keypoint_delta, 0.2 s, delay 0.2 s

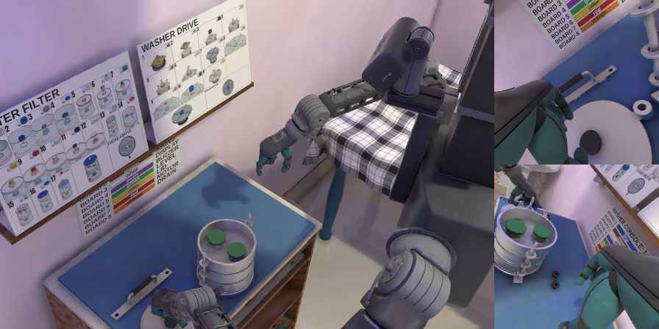R 150 1144 1197, 0 100 0, -96 0 -26, 40, tips 15 9 124, 15 84 126, 6 43 74, -10 40 66. L -118 1335 817, -3 100 3, 77 4 -64, 28, tips 16 -17 107, 16 -77 108, 6 -43 74, -10 -40 66. Base. Camera 1390, 5 68 73, 100 -7 0

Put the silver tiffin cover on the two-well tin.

R500500500495500499504500501t500500500i500500500m500501499r500500499 L500517501497500502504500497t500500500i500500500m500500500r500500500 B500500500
